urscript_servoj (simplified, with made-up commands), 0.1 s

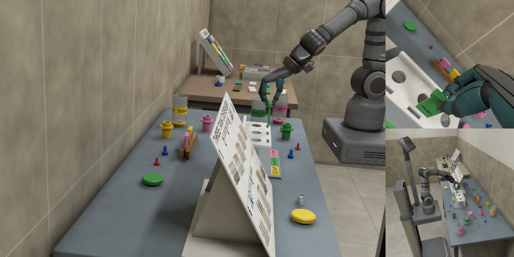R joints -11 -3 25 122 -39 38 68, 416 187 203, 0 -1 -100, 100 -9 0, 7, tips 13 30 105, 18 50 106, 4 50 106. Torso joints 530. Base. Camera 610 1642 539, 3 -96 -29, -100 -5 6
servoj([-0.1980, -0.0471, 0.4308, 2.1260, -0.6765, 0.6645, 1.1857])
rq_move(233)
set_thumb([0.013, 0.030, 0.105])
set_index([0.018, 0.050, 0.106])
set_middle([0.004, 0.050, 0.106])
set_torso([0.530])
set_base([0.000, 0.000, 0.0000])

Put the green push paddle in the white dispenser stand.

servoj([-0.2059, -0.0130, 0.4467, 2.1652, -0.7546, 0.6309, 1.2887])
rq_move(255)
set_thumb([0.012, 0.047, 0.099])
set_index([0.017, 0.041, 0.103])
set_middle([0.004, 0.042, 0.102])
set_base([0.000, 0.000, 0.0001])
